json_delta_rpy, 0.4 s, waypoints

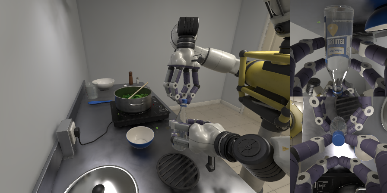R 634 115 260, 8 25 -97, 89 42 18, 24, tips 30 -24 234, 29 25 234, -29 9 228, -29 -10 228. L 630 185 135, 31 -88 -36, 95 27 15, 57, tips 30 40 234, 29 -42 234, -29 -42 234, -29 40 234. Camera 803 741 526, 0 -93 -37, -100 0 -1

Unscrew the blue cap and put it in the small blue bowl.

{"right": {"position": {"x": -0.6, "y": 0.6, "z": 1.5}, "rotation": {"roll": -0.2, "pitch": -0.1, "yaw": -0.1}, "grip": 0.05, "thumb": {"thumb_x": -0.2, "thumb_y": 25.9, "thumb_z": -11.0}, "index": {"index_x": 2.0, "index_y": -37.9, "index_z": -17.9}, "middle": {"middle_x": 0.0, "middle_y": -19.5, "middle_z": -9.4}, "ring": {"ring_x": 0.0, "ring_y": 19.6, "ring_z": -9.4}}, "left": {"position": {"x": -0.3, "y": 0.0, "z": 1.1}, "rotation": {"roll": 0.1, "pitch": -0.1, "yaw": 0.0}, "grip": 0.21, "thumb": {"thumb_x": -0.2, "thumb_y": -24.9, "thumb_z": -8.0}, "index": {"index_x": 0.0, "index_y": 38.9, "index_z": -13.9}, "middle": {"middle_x": 0.0, "middle_y": 38.3, "middle_z": -13.3}, "ring": {"ring_x": 0.0, "ring_y": -36.2, "ring_z": -13.0}}}
